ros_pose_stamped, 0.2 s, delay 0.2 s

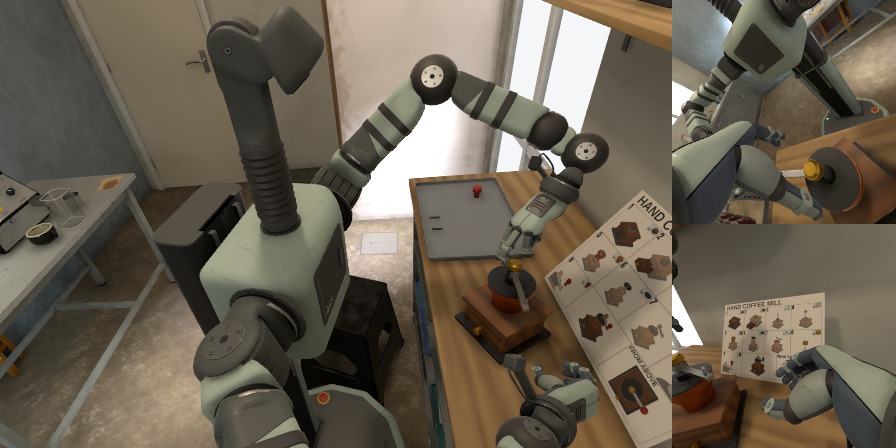R 501 -35 190, -16 83 -53, 98 19 2, 30, tips 12 18 104, 18 61 105, 3 61 105, -10 61 102. L 455 179 256, -1 0 -100, 70 72 0, 81, tips 12 10 103, 19 -88 105, 5 -87 105, -9 -34 55. Base. Camera 328 -438 780, -30 74 -61, 95 29 -12
right_pose: {position: {x: 0.5009, y: -0.0349, z: 0.1898}, orientation: {x: -0.553, y: -0.678, z: -0.313, w: 0.369}}
right_gripper: {position: 0.0301}
right_thumb: {thumb_x: 0.0125, thumb_y: 0.0180, thumb_z: 0.1044}
right_index: {index_x: 0.0176, index_y: 0.0605, index_z: 0.1052}
right_middle: {middle_x: 0.0034, middle_y: 0.0609, middle_z: 0.1051}
right_ring: {ring_x: -0.0104, ring_y: 0.0609, ring_z: 0.1023}
left_pose: {position: {x: 0.4553, y: 0.1794, z: 0.2556}, orientation: {x: -0.375, y: -0.927, z: 0.002, w: 0.003}}
left_gripper: {position: 0.0806}
left_thumb: {thumb_x: 0.0123, thumb_y: 0.0101, thumb_z: 0.1034}
left_index: {index_x: 0.0194, index_y: -0.0884, index_z: 0.1046}
left_middle: {middle_x: 0.0047, middle_y: -0.0874, middle_z: 0.1052}
left_ring: {ring_x: -0.0086, ring_y: -0.0338, ring_z: 0.0551}
base: {forward: 0.0000, left: 0.0000, turn_left: 0.000}

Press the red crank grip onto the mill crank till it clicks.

right_pose: {position: {x: 0.5011, y: -0.0353, z: 0.1897}, orientation: {x: -0.552, y: -0.678, z: -0.313, w: 0.370}}
right_gripper: {position: 0.0299}
right_thumb: {thumb_x: 0.0127, thumb_y: 0.0188, thumb_z: 0.1046}
right_index: {index_x: 0.0176, index_y: 0.0611, index_z: 0.1052}
right_middle: {middle_x: 0.0034, middle_y: 0.0610, middle_z: 0.1052}
right_ring: {ring_x: -0.0104, ring_y: 0.0617, ring_z: 0.1023}
left_pose: {position: {x: 0.4525, y: 0.2074, z: 0.2513}, orientation: {x: -0.307, y: -0.952, z: 0.002, w: 0.004}}
left_gripper: {position: 0.0671}
left_thumb: {thumb_x: 0.0124, thumb_y: -0.0001, thumb_z: 0.1046}
left_index: {index_x: 0.0198, index_y: -0.0777, index_z: 0.1055}
left_middle: {middle_x: 0.0051, middle_y: -0.0755, middle_z: 0.1051}
left_ring: {ring_x: -0.0086, ring_y: -0.0336, ring_z: 0.0553}
base: {forward: 0.0000, left: 0.0001, turn_left: 0.000}
